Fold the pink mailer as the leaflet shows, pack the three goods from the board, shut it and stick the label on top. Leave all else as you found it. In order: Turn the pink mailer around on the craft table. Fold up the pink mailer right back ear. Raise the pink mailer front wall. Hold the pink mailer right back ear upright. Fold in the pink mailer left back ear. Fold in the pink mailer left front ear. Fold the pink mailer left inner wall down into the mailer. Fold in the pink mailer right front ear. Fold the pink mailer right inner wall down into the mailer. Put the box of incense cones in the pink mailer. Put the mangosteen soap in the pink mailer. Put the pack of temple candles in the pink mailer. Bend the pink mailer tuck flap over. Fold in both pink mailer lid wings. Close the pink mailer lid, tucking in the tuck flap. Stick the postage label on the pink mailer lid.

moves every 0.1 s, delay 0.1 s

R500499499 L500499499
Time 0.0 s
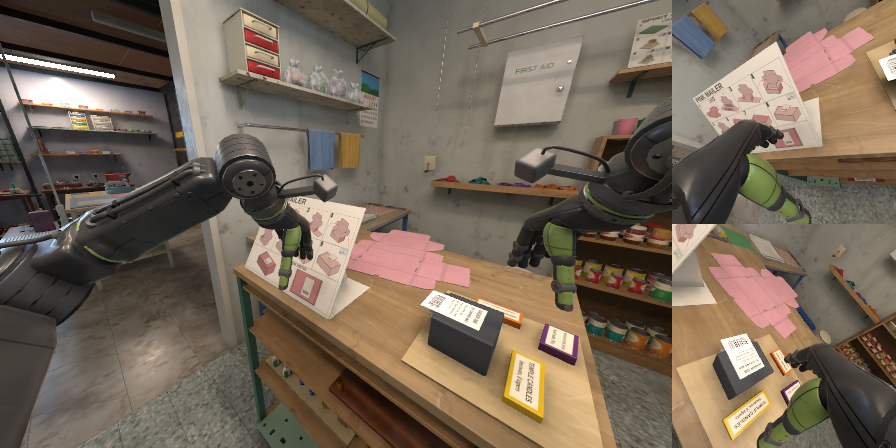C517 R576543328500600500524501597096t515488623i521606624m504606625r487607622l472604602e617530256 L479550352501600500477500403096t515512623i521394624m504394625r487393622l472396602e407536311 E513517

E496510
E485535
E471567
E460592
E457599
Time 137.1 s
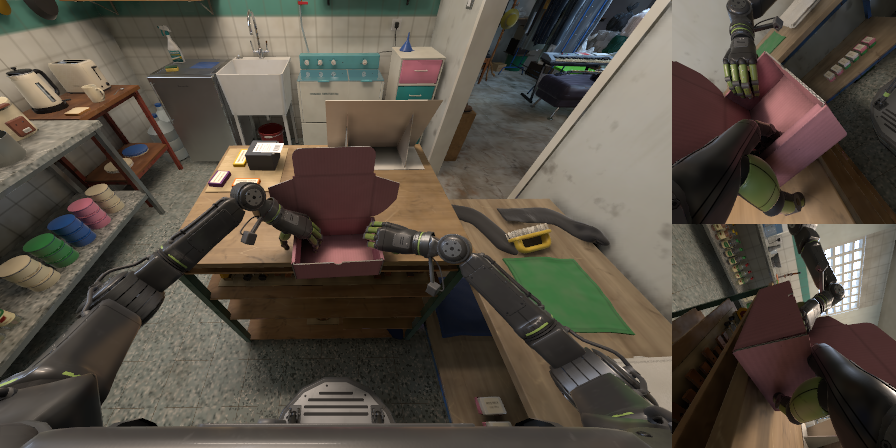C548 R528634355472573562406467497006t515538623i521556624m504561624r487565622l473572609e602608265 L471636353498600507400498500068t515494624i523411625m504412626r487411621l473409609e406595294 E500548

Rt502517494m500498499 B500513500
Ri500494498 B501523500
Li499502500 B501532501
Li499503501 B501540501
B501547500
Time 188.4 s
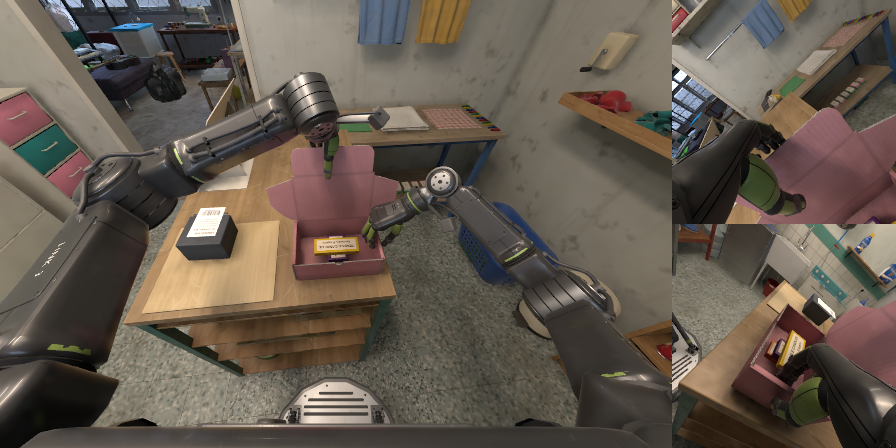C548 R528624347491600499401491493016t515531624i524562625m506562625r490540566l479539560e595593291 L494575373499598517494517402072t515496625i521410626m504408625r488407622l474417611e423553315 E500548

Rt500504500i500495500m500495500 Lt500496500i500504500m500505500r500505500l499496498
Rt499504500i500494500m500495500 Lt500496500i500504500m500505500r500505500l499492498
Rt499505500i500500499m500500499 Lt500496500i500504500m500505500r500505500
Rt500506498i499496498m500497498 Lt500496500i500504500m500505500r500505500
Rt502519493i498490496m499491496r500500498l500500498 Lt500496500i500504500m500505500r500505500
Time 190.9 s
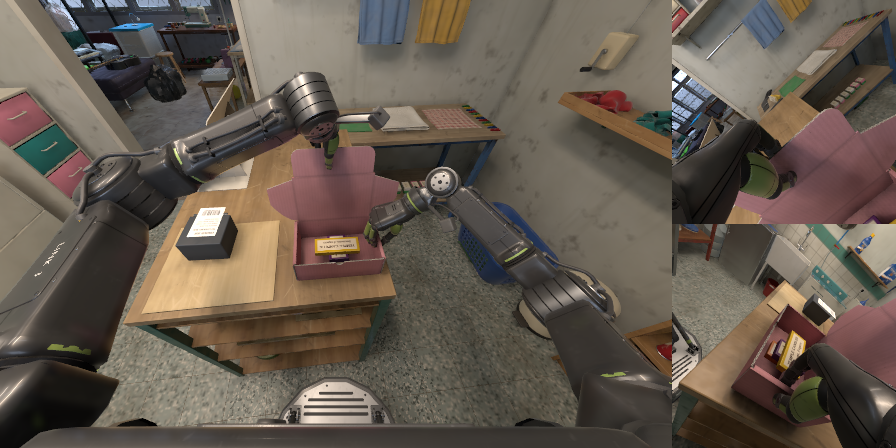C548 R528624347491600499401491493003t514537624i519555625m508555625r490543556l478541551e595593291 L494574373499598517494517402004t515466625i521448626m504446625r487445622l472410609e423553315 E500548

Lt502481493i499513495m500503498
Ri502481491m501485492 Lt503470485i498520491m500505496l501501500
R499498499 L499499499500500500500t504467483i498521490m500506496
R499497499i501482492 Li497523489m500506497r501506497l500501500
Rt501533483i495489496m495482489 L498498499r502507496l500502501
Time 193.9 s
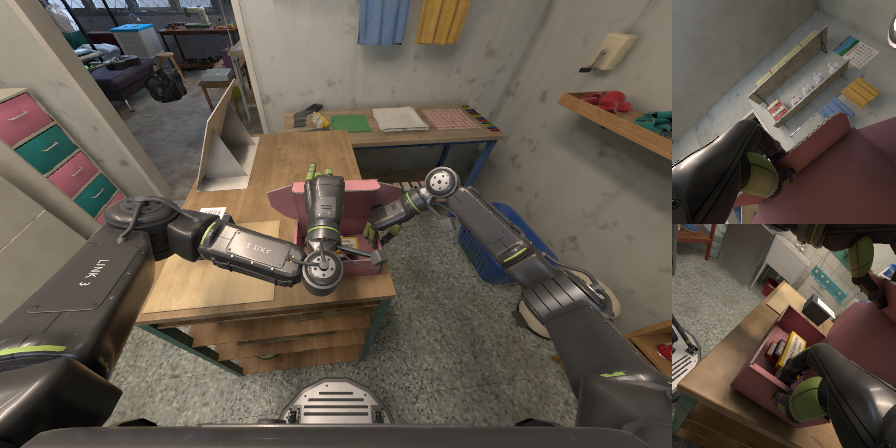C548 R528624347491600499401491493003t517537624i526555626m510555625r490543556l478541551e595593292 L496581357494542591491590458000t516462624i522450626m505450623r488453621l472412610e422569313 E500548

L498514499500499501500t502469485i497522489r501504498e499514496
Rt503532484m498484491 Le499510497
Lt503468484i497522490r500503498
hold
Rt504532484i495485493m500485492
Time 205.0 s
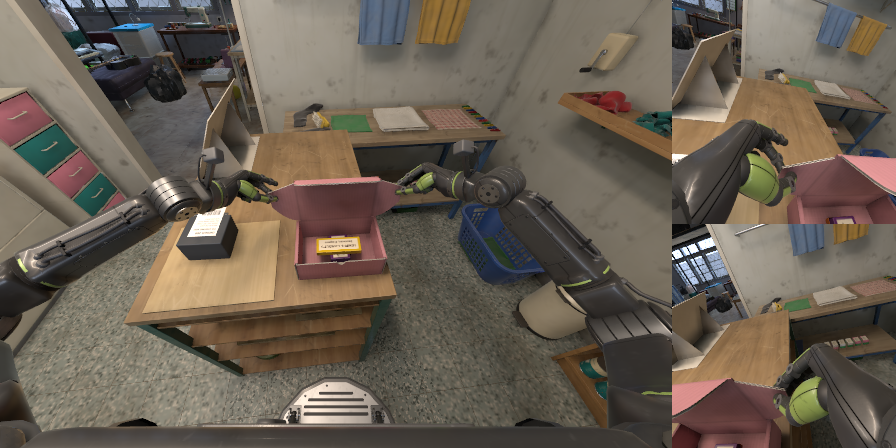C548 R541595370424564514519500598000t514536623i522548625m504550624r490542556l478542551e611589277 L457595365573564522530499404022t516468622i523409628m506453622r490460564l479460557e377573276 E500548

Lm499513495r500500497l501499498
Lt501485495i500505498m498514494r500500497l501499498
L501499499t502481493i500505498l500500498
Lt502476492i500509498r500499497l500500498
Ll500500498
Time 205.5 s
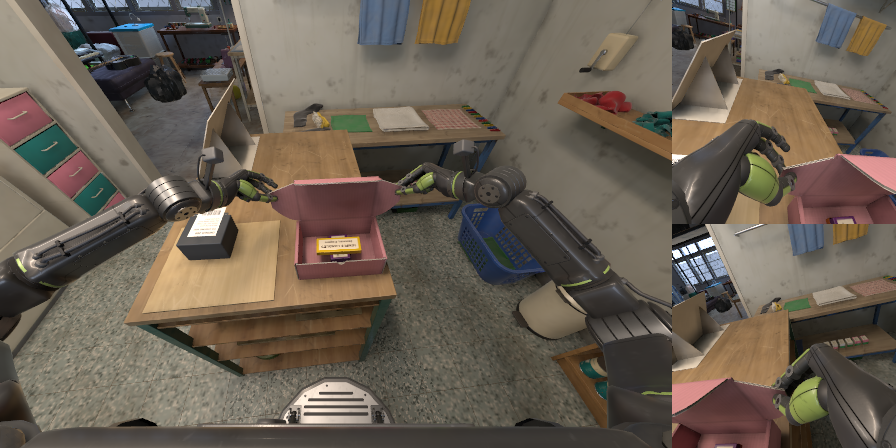C548 R541595370425564515519500598000t515536623i524547625m504550623r490543556l478542551e611589277 L457595365573565522529500404014t516468622i523423626m506455624r490460559l479459554e377573276 E500548

Lt502476492m498513492r500499498l500499498
Ri495486493 Li500502499m498515490r500499498
hold
R500499498500501500500 L501500499500498500500
R500500493499507499500 L502500495500493500500r499498499
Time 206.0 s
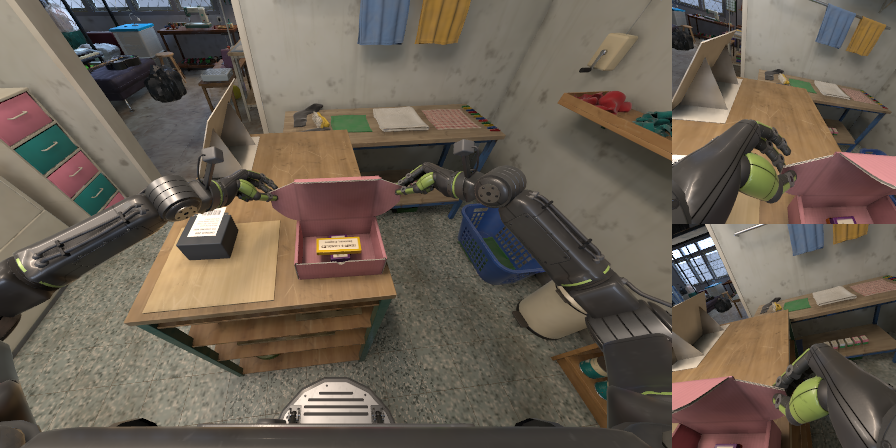C548 R541595370425564515519500598000t515536623i523548625m504550623r490543556l478542551e611589277 L457595365573565523530500405009t516466623i523429624m506453625r490459556l478458551e377573276 E500548

R500500488499514499500 L504500490500487500500
R499500486500517500500 L505499487500483500500
R497500486500517500500 L506499487500483499500
R495500486500516500500 L508499487501483499500m497517489
R493500485500516500500e490512501 L509499487500484499500
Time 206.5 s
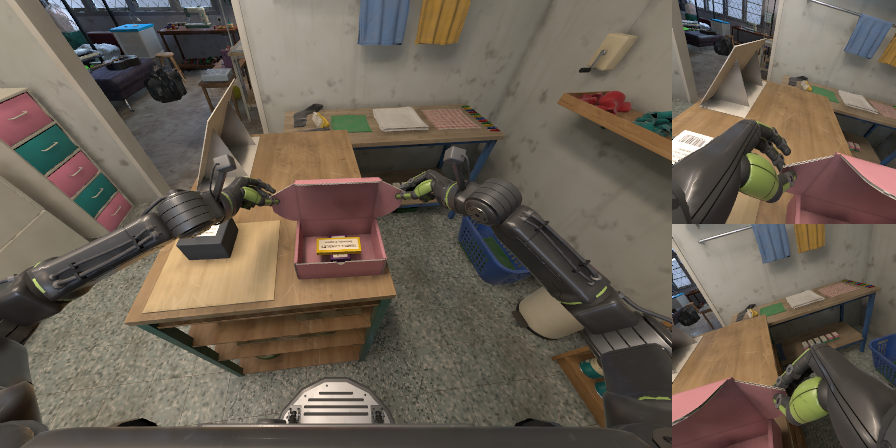C548 R541595365432565533544500590000t514536623i522548625m504550624r490543556l478542551e611593274 L458595361565565540553500415009t516465623i523429624m506452625r490457556l478458551e378578276 E500548

R491500485500516500500 L511499486500484499500
R489501485500515500500 L513499487500484500500
R487501486500514501500i496483492 L513499488500485499500
R486501487500513501500 L513499490500487499500
R485501489500512501500 L514499491501488499500
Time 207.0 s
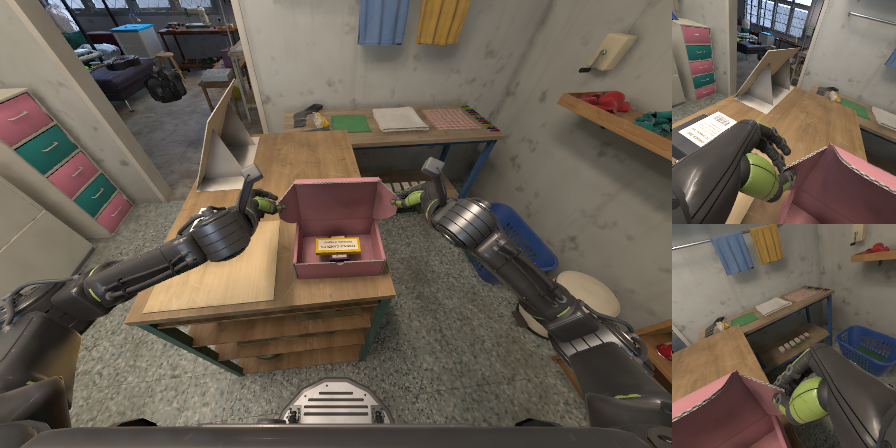C548 R537595359444564552568500573000t515537623i523549625m504549623r490543556l478542551e603600276 L463595355551564557575500433008t517465623i523429624m507453624r490457556l478458551e388587284 E500548

R484501490501511501500t501523490m501493496 L515500491502488498500
R483502490502510502500 L516500492503488497500
R482503491502511502500m501495498 L517501493503488497500e531511516
R481503491503511502500i496483492m500497499 L519501493504489497500e535515513
R481504491504510502500e474510507 L519502493505490497500t500476490m498513493e546538496
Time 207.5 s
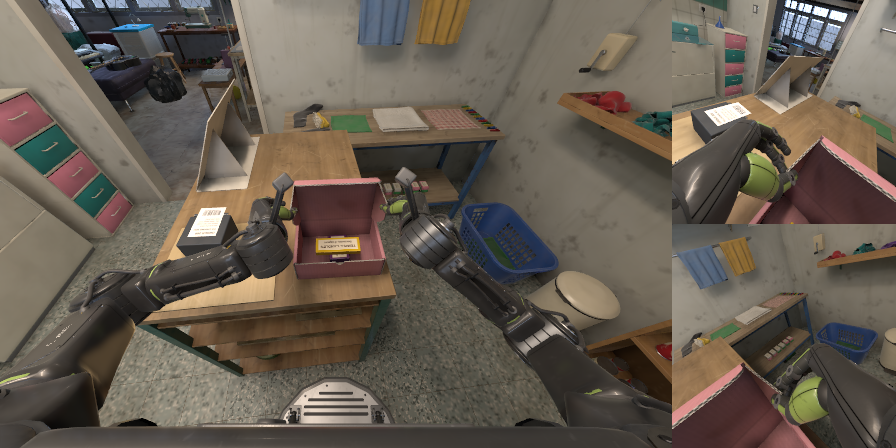C548 R530596354455560566583500556000t517535624i522549625m506547622r490543556l478542551e590608281 L470596351537560570588501452010t518466624i523429624m506453624r490457556l478458551e404594293 E500548

R485506491503507503500t499525489m499498499 L514504492504493497500e538541484
R490507490503502503500 L509505491504497497500e519526483
R494509489503498502500 L506507490504501497500e505519481
R496512488503495502500 L504510488504504496500e498519477
R496514487502494502500 L503512487504505496500e495519473
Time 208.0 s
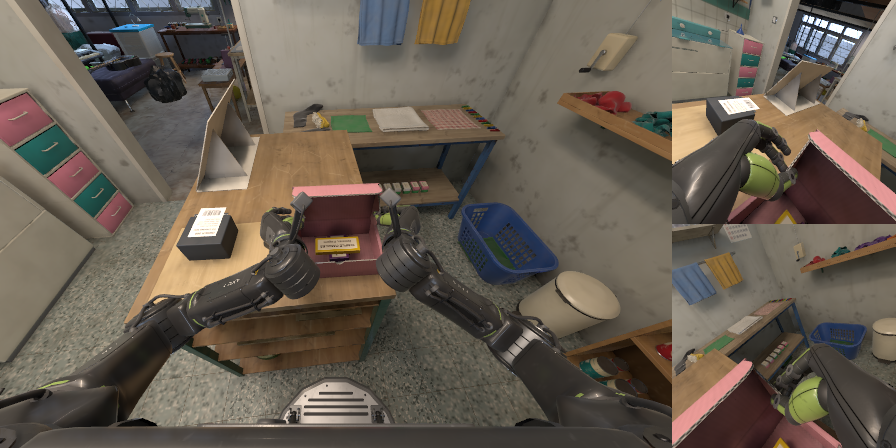C548 R527598350460553575588500548000t517535624i523550626m506548623r490543556l478542551e583613279 L474599347532554578592501461010t519464623i523429624m506449627r490457556l478458551e418609287 E500548

R496517487502494501500 L503515487503505497500e494518470
R496519488503495502500 L503517488504505497500e493516468
R496522488503495503500 L502520489505505496500e489512470
R496524489503495503500 L502522491505504496500
R495524491503495503500 L502521493505504496500m498522488
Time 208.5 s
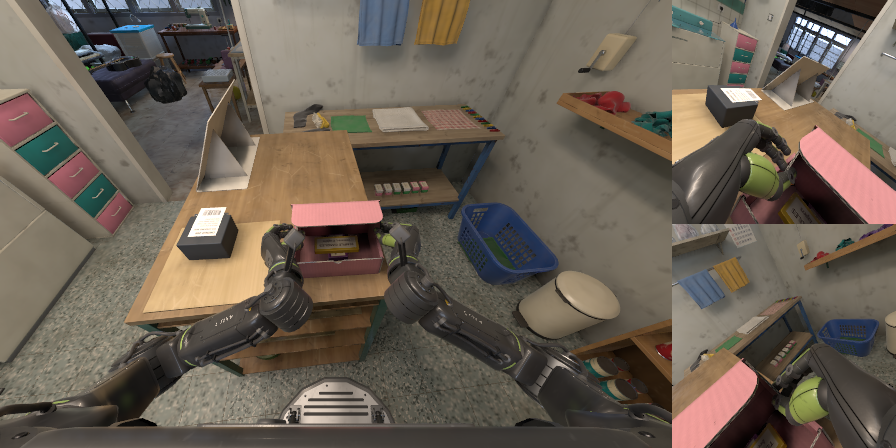C548 R528607344454545576585499552000t515535624i523550626m506549624r490543556l478542551e591615268 L474607341538546580590502457010t518463623i523429624m507445629r490457556l478458551e414618273 E500548

R496520495502495502500 L502517495504505496500
R497516497500495501500 L501512496502506497500
R501511499499494500500 L497507498501506498500
R505507500498493500500 L494503499500506498500
R505504501e515488499 L496500500
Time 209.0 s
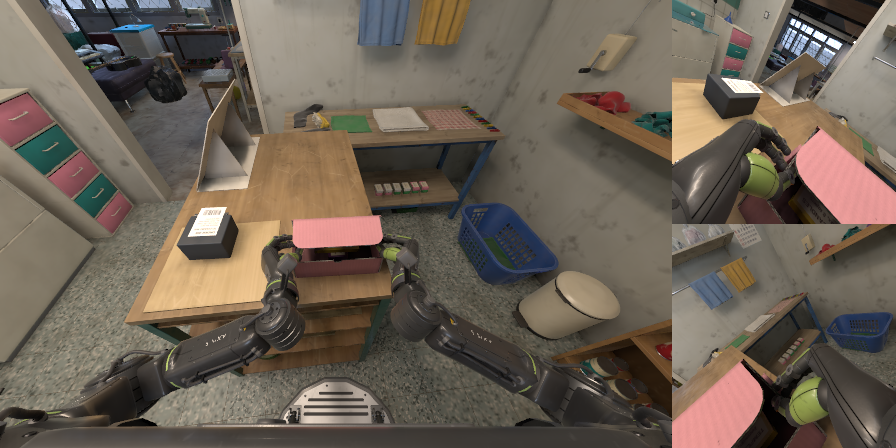C548 R528613341448540576583499556001t515533624i523550626m506549624r490543556l478542551e597615259 L473613339542541581588502453010t518462622i523429624m506445629r490457556l478458551e408618265 E500548

R503504500498497499500e509492501 L500500500500504499500
hold
hold
R501500500500500500500
hold
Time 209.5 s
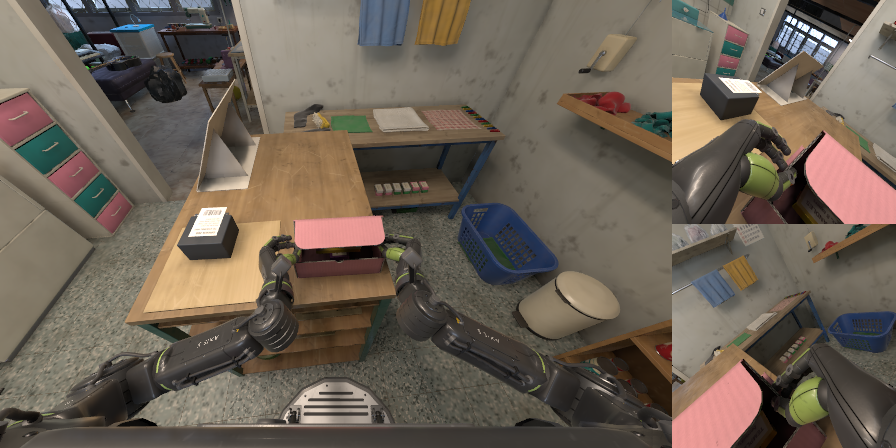C548 R529613342447540575581500558002t515532624i523550626m506549623r490543556l478542551e600613259 L472614338545540580587502450010t518463623i523429624m506445629r490457556l478458551e405617264 E500548

R500500500i494481490m500497499
hold
R500499500500500500500
hold
hold
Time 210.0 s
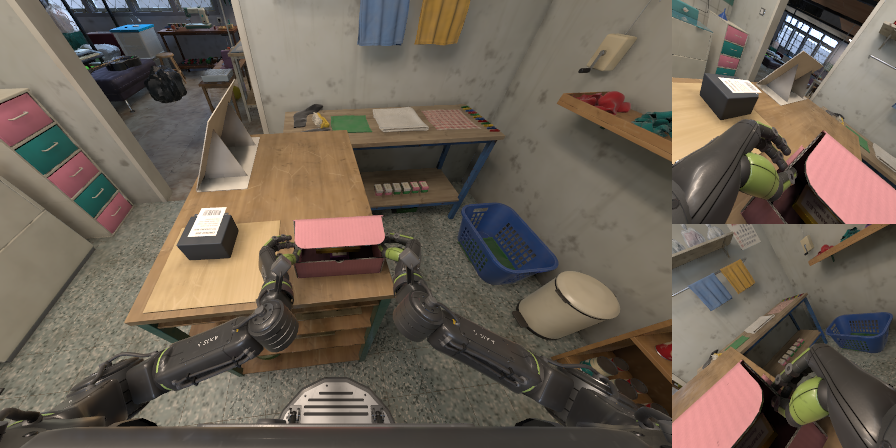C548 R529613342449539576583499556001t515532624i525549625m506548623r490543556l478542551e598614259 L472614338545540580587502450010t518463623i523429624m506445629r490457556l478458551e405617264 E500548

R500499499m500499500
Rt502526490i493482491
Rt501513496i496491496 Lt499485494i500497501m499519490
Rt500499500i499500500m500500499 Lt498490496i500494501m499517491
Rt500498500i500502500m500502500 L500500500t498493498i501493501m499515493
Rt500496500i501504500m500505500 Lt499495499i501494501m501513494
Rt500490500i501517500m500516502r500499502l500499502 Lt499496499m503511495
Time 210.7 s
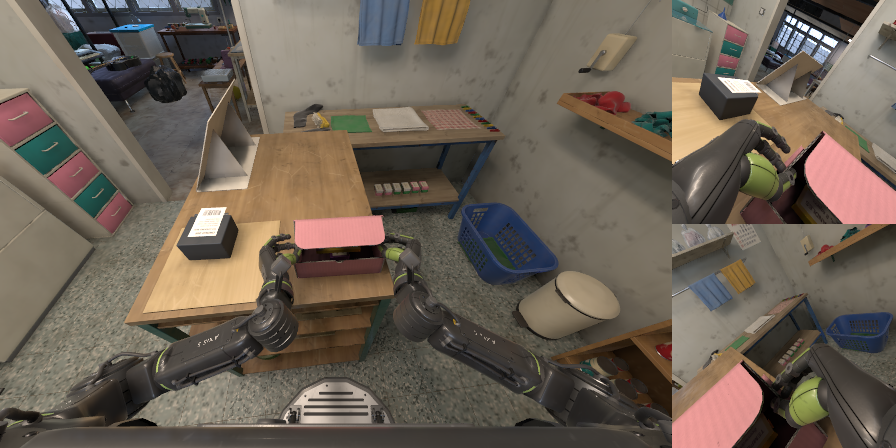C548 R529613342448539576583499556004t515530624i524551626m506548623r490543556l478542551e598614259 L472614339546540579586502450013t517464623i523424625m503447628r490457556l478458551e405617264 E500548

Rt500476499i501529499m500523501r500499504l500499503 Lt498496499i500497500m502509496
Rt500481500i500526499m500526501r500497505l500499503 Lt497497499
Rt500491500i499518499m500519501r500499506l501498505 Li500498500m500507497
Ri499506500r500500504l501499503 Lt497497499r500500501
Rr500501504 Lm500506497l500500501
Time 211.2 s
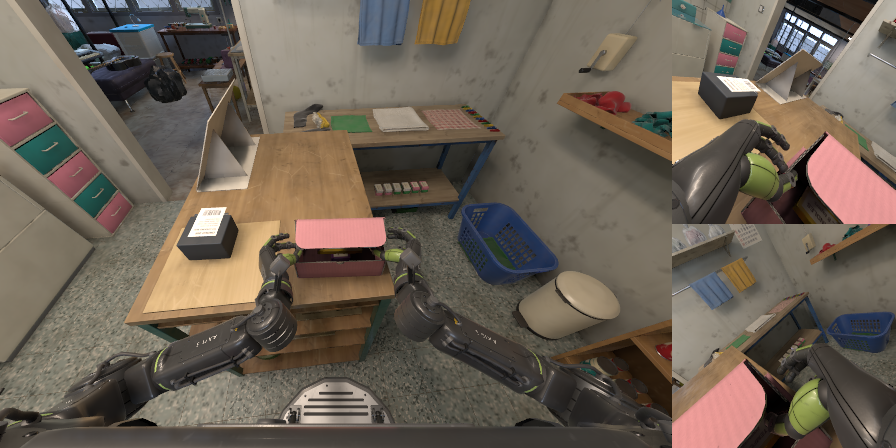C548 R529613341448539576582499557054t515510624i525580625m506577625r490540561l478541554e599613259 L472614338546541579586501449017t517466624i523420625m506448628r490457556l478458551e404616263 E500548

R501502495498495499500m500501500r500500502l500500502 Lt498496499i500499500
R504505487496489497500r500500502 Lr500500501
R509501485496486495500 Lt500496499l501501501
R514491491496484492500r500499501l500500501 Lt501497499i500499500r500501502
R517482499496481489500l501500501 Lt501498500l501501502
